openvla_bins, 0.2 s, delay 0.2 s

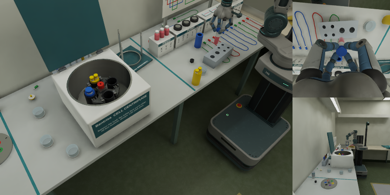R 447 -416 1420, 1 64 77, -100 -3 4, 29, tips 0 -23 157, 24 0 157, 0 25 157, -24 0 157. Base. Camera 1053, -1 -64 -77

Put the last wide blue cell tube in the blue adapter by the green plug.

111 105 138 128 128 128 22 128 128 128 128 128 128 128 128 128 128 128 128 128 128 128
